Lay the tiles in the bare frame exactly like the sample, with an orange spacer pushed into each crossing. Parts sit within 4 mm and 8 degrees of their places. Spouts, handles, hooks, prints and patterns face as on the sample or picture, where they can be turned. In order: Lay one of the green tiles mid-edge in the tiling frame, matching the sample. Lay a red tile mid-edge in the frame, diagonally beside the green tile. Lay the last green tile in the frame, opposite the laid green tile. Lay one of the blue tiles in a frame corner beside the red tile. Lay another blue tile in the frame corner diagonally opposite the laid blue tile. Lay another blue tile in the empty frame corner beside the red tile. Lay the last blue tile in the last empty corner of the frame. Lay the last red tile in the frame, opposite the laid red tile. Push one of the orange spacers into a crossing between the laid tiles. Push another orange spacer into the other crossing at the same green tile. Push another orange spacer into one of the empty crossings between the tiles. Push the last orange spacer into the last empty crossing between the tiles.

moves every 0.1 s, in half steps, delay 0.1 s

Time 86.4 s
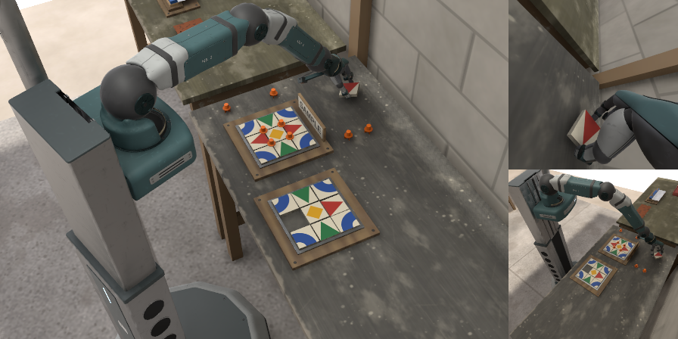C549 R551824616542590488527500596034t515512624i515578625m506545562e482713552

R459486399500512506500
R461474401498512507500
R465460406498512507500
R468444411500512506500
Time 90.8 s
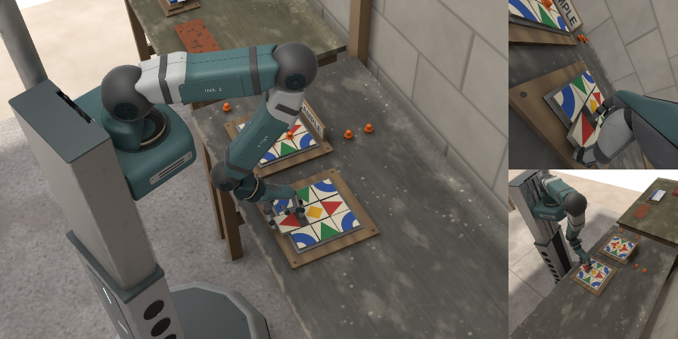C549 R499825494521594474592490538042t515508624i515586625m506544573e506699495

R520502507502500499500
R519500507
R516500506
R509500504501500502500
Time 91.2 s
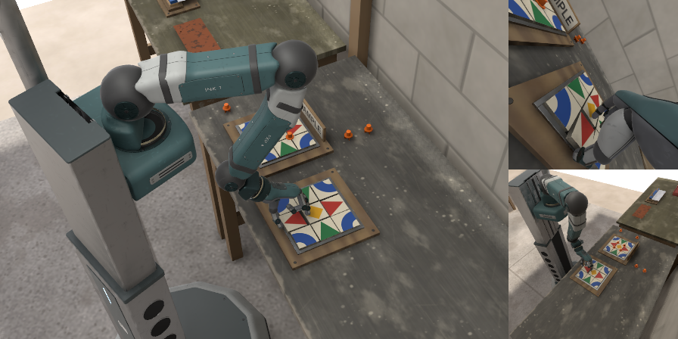C549 R503825496522594476592488538042t515508624i515586625m506544574e506699496

hold
R501500502500500500500
hold
hold
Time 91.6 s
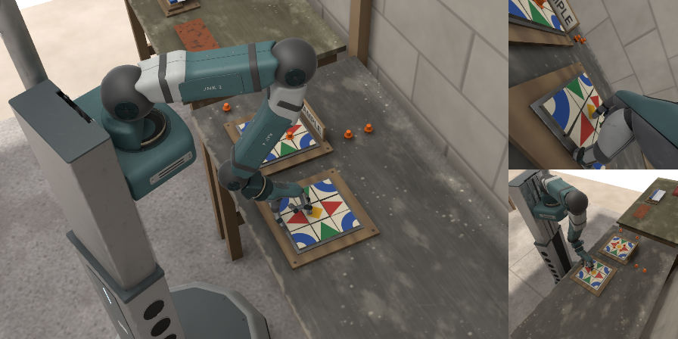C549 R504825496522595476592488538042t515508624i515586625m506544574e506698496

hold
R498488499
R496474499t500499500
R498462499
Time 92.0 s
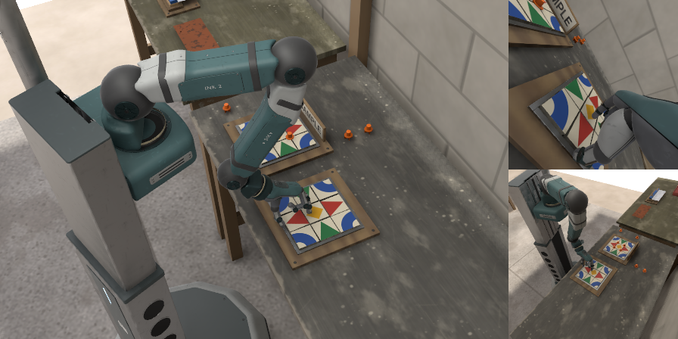C549 R504822496522595476592488538042t515508624i515586625m506544574e505695496

R498456499
R500462500
R500472500
R500486500
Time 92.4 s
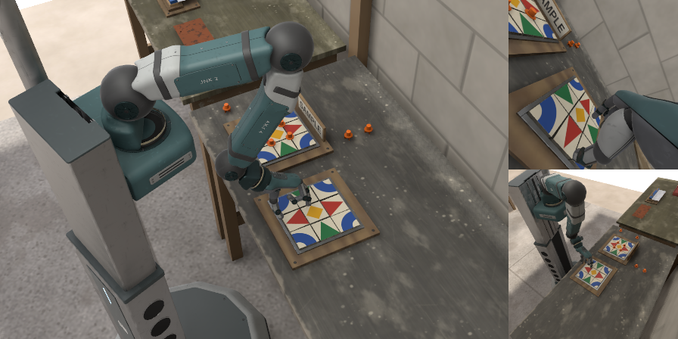C549 R503814496522595476592488538043t515507624i515586625m506544574e504686496

hold
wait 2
Rt500498500i501503500m500500504
Rt500492501i503509501m499501521
Rt500485500i505513500m498522542
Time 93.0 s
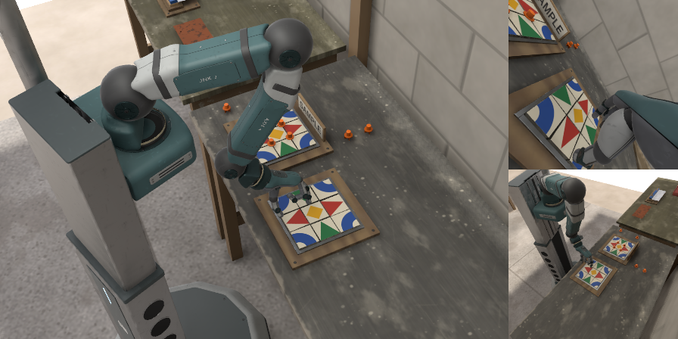C549 R503814496522595476592488538047t515504625i516590626m506543581e504686496

Rt500484498i506512499m500555544
Rt501489498i506511498m501553528
Ri504506499m502539508
Ri502504499m501518500
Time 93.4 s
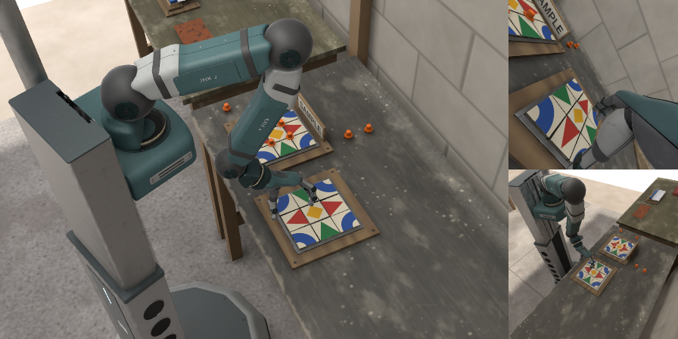C549 R503814496522595476592488538095t515489623i523604625m506594626e504686496

hold
R503500503t500501500i500498500m500500499
R513500517504500501500t500505501i500496501m500496500
R526500535511500501500t499506501i500494501m500496500
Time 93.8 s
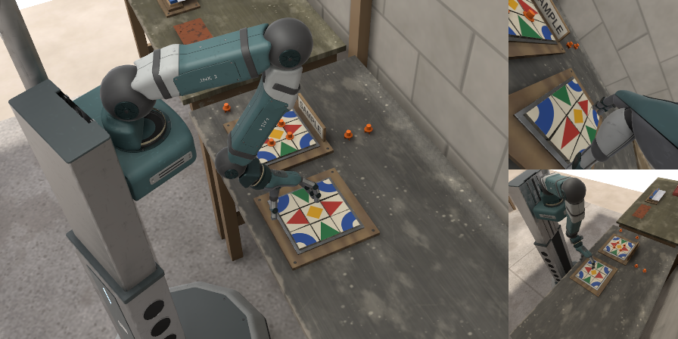C549 R505814497522595477592488538096t516490623i524603625m506603625e503685497

R542502555516500504500t499506501m500499500
R554502570520500505500t500509502i500495501m500497500
R560502577520502507500t500505500i500495500m500495500
R560502579522504506500t500504500m500490500
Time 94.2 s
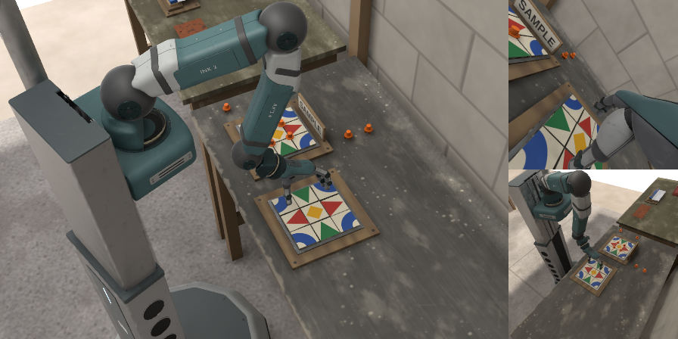C549 R514815509519597488592487536087t515498625i524598626m506601625e502682504

R561502581522506506500i500497500m500495500
R561504581520506507500t500508500i500496500m500491500
R561502583521508509500t500504500i500496500m500495500
R561502581521510509500t500508500i500491500m500490500
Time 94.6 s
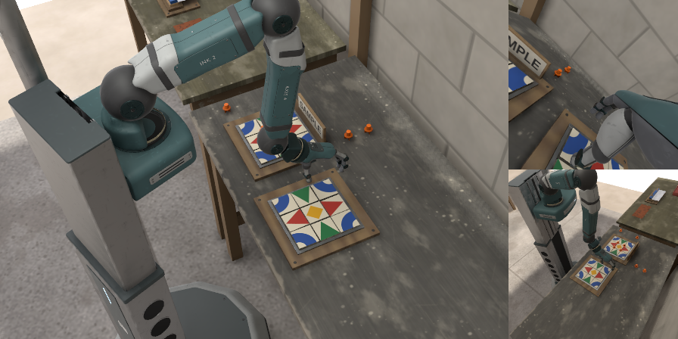C549 R528816529512599505595487528071t515504625i524591626m506589625e498679516

R561502581521510509500t500508500i500490500m500495500
R559504582519510509500t500508500i500489500m500490500
R559504582519512509500t500509500i500496500m500495500
R560504579519514509500t500509500i500495500m500490500
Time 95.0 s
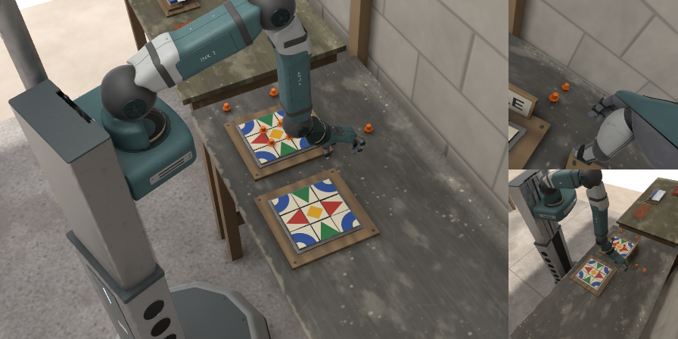C549 R540816545506598517597490520054t515512625i524580626m506581625e497680521

R560504579519514509500t500508500i500495500m500495500
R560504579519514509500t500507500i500489500m500490500
R558504578517514510500t500504500i500494500m500495500
R552506571515514510500t500504500i500494500m500495500
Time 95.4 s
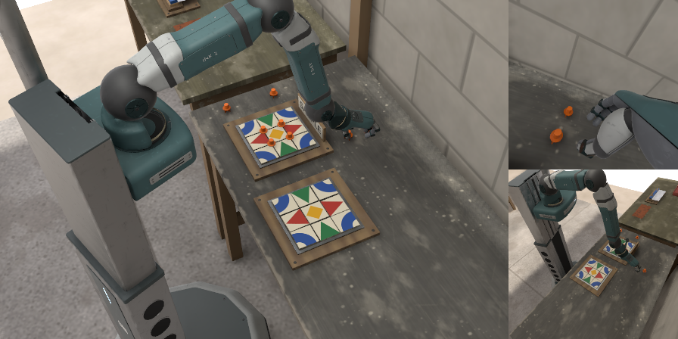C549 R554817565500595531600497507034t515522625i524571626m506570625e496688528

R538514548512510505500t500501500i500499500m500499500
R519520526507506502500t500505499i500496499m500497499
R506516509t500503500i500497500m500498500
R502506501t500504499i500497500m500498500
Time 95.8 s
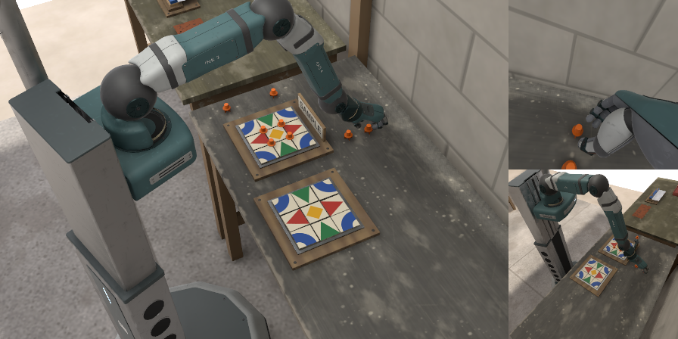C549 R560820573498593537600501502028t515525624i524568625m506568625e496694531

Rt500499500i500501500m500501500
Rt499500500i500499500m500499500
Rt500499500i500499500
Ri500499500
R504504507500498500500
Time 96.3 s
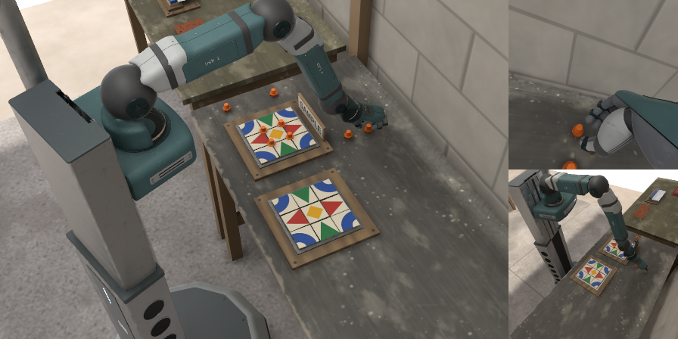C549 R560821573499593537600501502025t515526624i524566625m506567625e496695531

R511516520498496501500
R513524524498496501500t500502500i500499500m500499500
R507526519t500506499i500497499m500497499
R503518510500498500500t500504500i500496500m500496500
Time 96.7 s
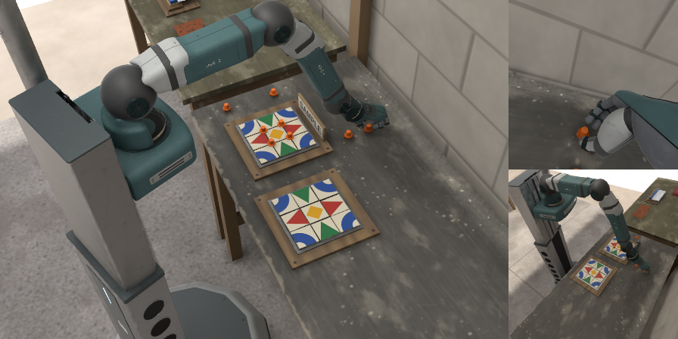C549 R562824576498593536600501504024t515527624i524566625m506566625e496699532

R501508504t500501500i500499500m500499500
R500504500t500504500i500498500m500498500
Rt500503500i500496500m500496500
R500500500t500503500
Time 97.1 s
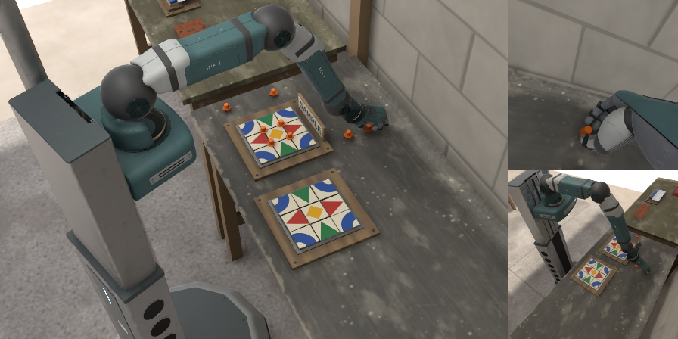C549 R562826577497593536600501505016t515532624i524563625m506563625e496702533

Rt500503500i500496500m500496500
Ri500495500m500496500
Rt500503500m500496500
Rt500498500i500501500m500495500
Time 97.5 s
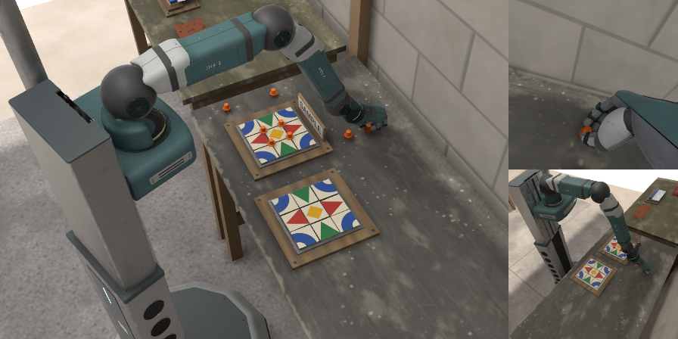C549 R562826577497593536600501505009t515534624i524558626m506557625e496702533

Rm500495500
Rm500495500
Rt500505499i499496499m500500499
Rt500508499i499495499m500500499
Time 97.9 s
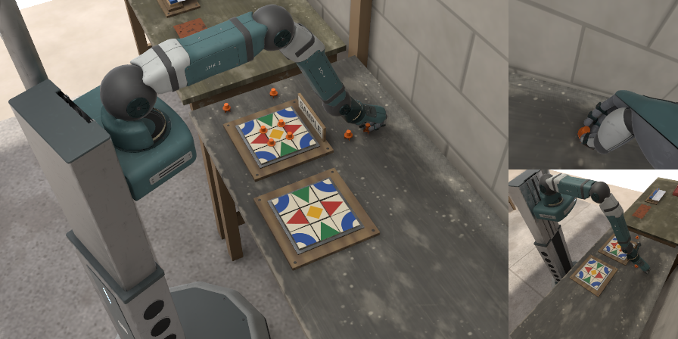C549 R562826577497593536600501505008t515533624i524559625m506552625e496702533

Rt500506499m500502499
R500500500496494499500
R501500502489486497500t501504499i499495499m501500500
R501500504480476495500m500499500
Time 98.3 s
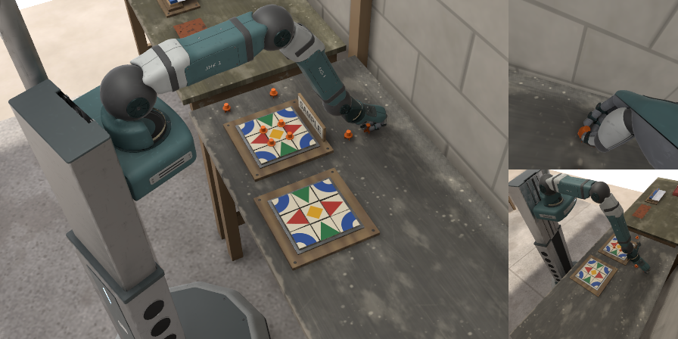C549 R562826577497595532600500510006t515535624i524558626m506554624e496702533

R500502506472466495500
R500502506469460494500t501505499
R500502506471458491500i499495498
R499500504472458489500
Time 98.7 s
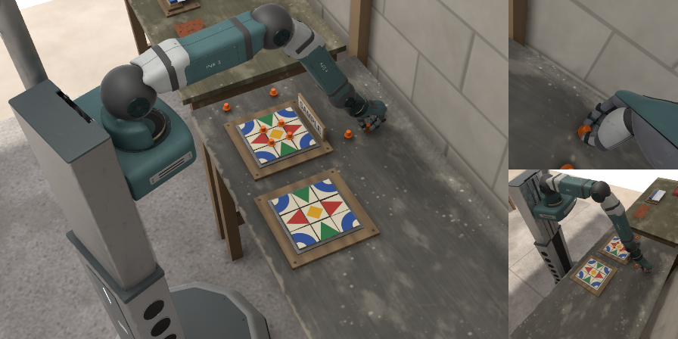C549 R562827578496599510593500537005t514535624i524558626m506553624e495702534

R497500505474458486500t502505498
R497500505475456484500t502506498
R497500505474456482500
R495500503478458479500
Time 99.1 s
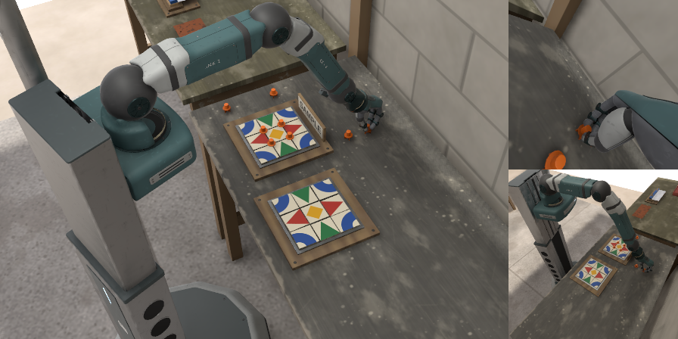C549 R562827578509599490576500565005t514535624i524558626m506553624e494702535

R495502503479460477500i499494498
R494502502482466478500
R496504501485474483500t503506498
R498496501492486492500t503507498m500499499
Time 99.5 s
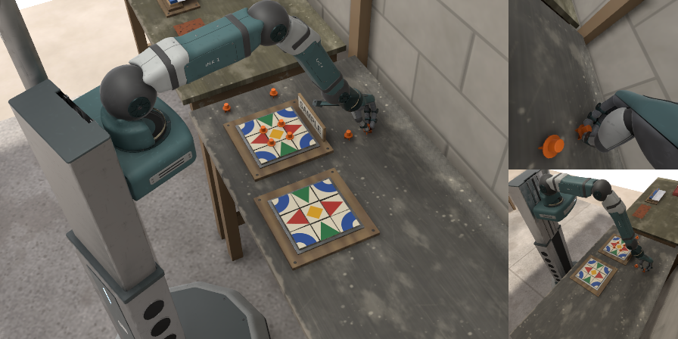C549 R562827578526595482558499581005t514535624i524557626m506553624e494702537

R500482500500500500500t503508498i499493498m500498499
R502470499506512507500
R504466499512522513500t503508498
R504470499512524515500t503508498i498492497m500499500
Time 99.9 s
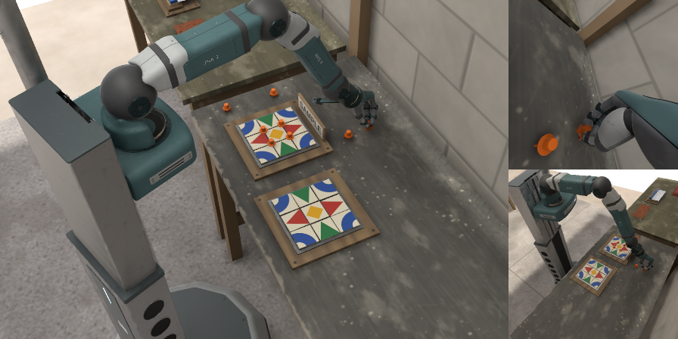C549 R562822578524595482560499580004t515536624i525558626m506551623e493698537

R504478499510520514500i497491497
R501488498506512509500t503508498
R502494499
hold
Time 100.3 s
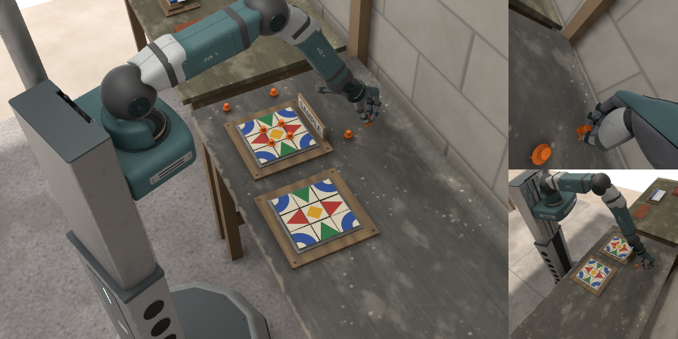C549 R562818578515598486569500572004t514536624i524558626m506551623e493694536

R500500500
hold
hold
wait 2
R498500499
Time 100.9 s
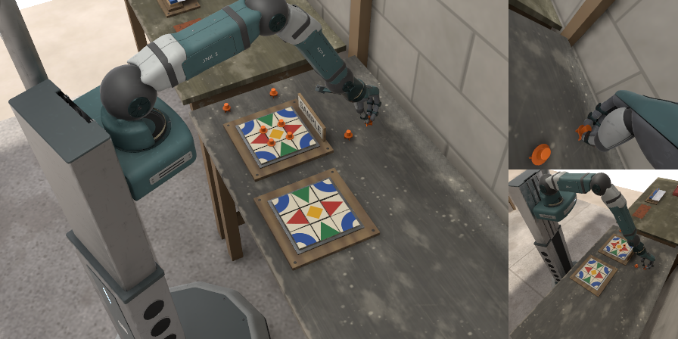C549 R562818578515598486569500572004t515536624i524558626m506551623e493694536

hold
R500500500
hold
R499500496500502500500
R486498479502504499500
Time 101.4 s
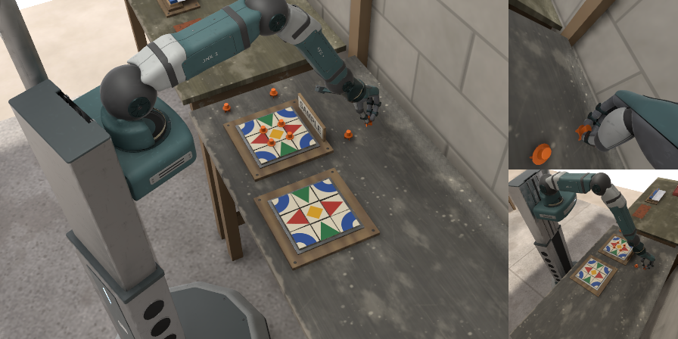C549 R562818578515598486570500572004t515536624i524558626m506551623e493694536

R474498457506508498500
R459496432508514498500
R448496414509518495500
R442496406511520495500
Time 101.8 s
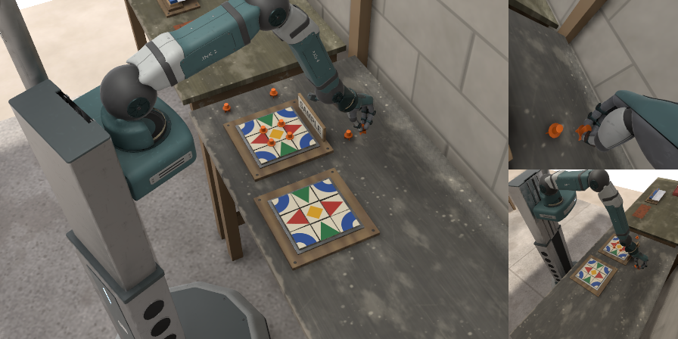C549 R555818567515598490575495566004t515535624i524558626m506551623e494689533

R441496404511520495500
R443496401511522495500
R443496401511522495500
R443496401511524495500
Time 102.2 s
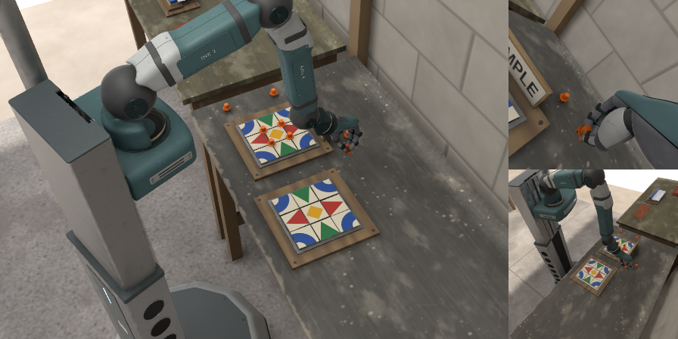C549 R540816544519598497585485550004t515535624i524558626m506551623e496681523

R443496401511524495500
R441498402511526493500
R441498404511526493500
R444498405509528494500
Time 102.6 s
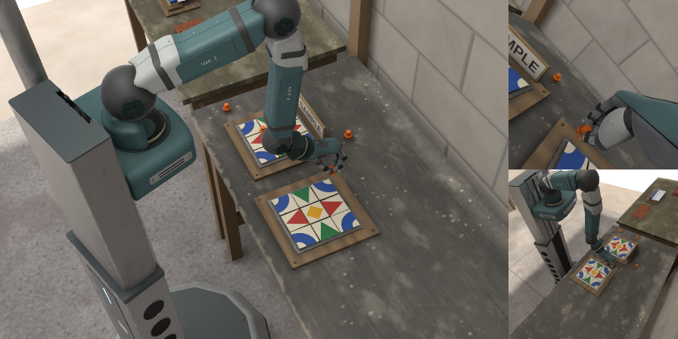C549 R528815524524597501592477532004t515535624i524558626m506551623e500683513

R448502413509526494500
R465516439505520497500t504509498
R483528467502510499500
R494520487
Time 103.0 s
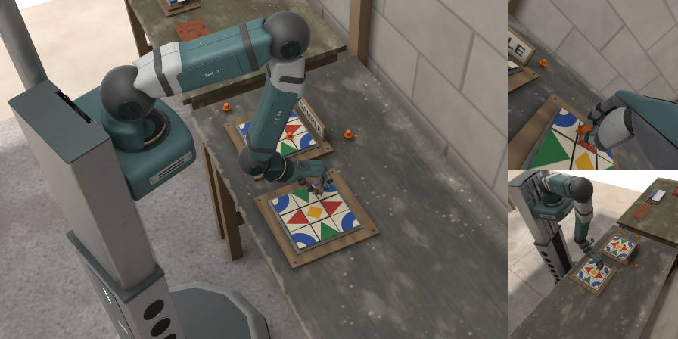C549 R520818511527596502595473517004t515535624i524558626m506551623e504690505

R499508496
hold
hold
R499504498
